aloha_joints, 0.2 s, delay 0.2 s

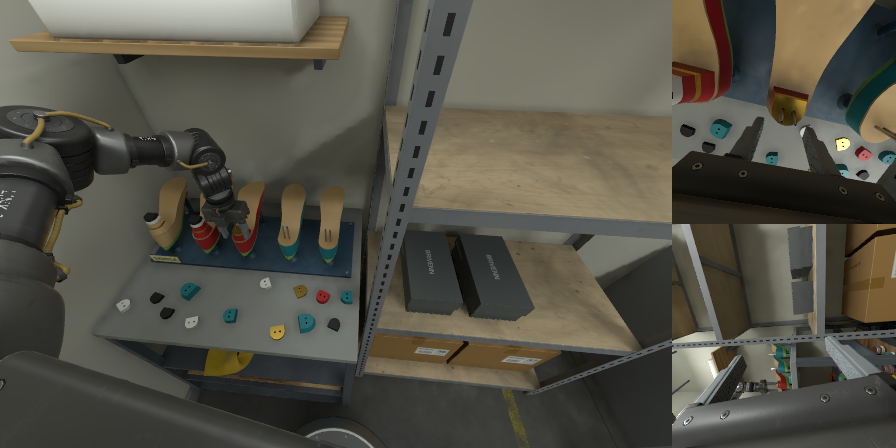R joints -47 1 -11 63 13 79 -92, 76 -215 -26, 99 9 10, 11 -11 -99, 110. L joints 95 45 -122 81 -63 8 -44, 555 433 160, 0 0 -100, 16 -99 0, 55. Torso joints 852. Base. Camera 129 18 748, 67 16 -73, 23 -97 0
[1.664, 0.788, -2.132, 1.414, -1.093, 0.136, -0.774, 0.50, -0.819, 0.024, -0.190, 1.103, 0.220, 1.385, -1.606, 1.00, 0.852, 0.000, 0.000, 0.000]

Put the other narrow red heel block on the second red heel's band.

[1.592, 0.738, -2.042, 1.703, -1.120, -0.047, -0.092, 0.50, -0.816, 0.024, -0.189, 1.099, 0.219, 1.386, -1.605, 1.00, 0.853, 0.000, 0.000, 0.000]
